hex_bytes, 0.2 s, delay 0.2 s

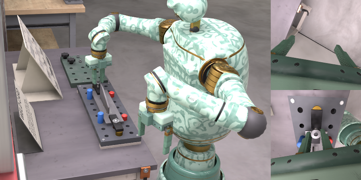R -111 870 1719, 0 100 0, 84 0 54, 26. L 107 769 1120, 1 100 0, 62 -1 -79, 110. Base. Camera 965, 3 47 88, 100 -6 0

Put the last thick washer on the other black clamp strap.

80C81884E800800800FFF800800800800800800000800800800
